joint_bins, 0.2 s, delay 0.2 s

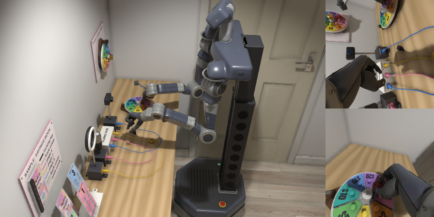R joints -36 22 9 79 -50 -106 126, 486 -160 853, 40 -12 -91, -21 -98 4, 4, tips 15 33 124, 16 59 125, 7 45 62, -10 42 56, -22 42 51. L joints 41 7 -36 109 24 -66 -77, 518 209 916, 56 32 -77, -50 87 0, 8, tips 15 -30 124, 15 -63 126, 7 -44 74, -10 -40 66, -22 -40 59. Torso joints 621. Base. Camera 242 1578 2148, 5 -79 -62, -100 -7 1

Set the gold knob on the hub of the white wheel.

128 130 127 132 127 124 123 18 128 128 128 127 129 128 128 127 133 128 126 133 128 127 132 128 128 128 128 128 128 128 21 128 128 128 128 128 128 128 128 128 128 128 128 128 128 128 128 128 128 128
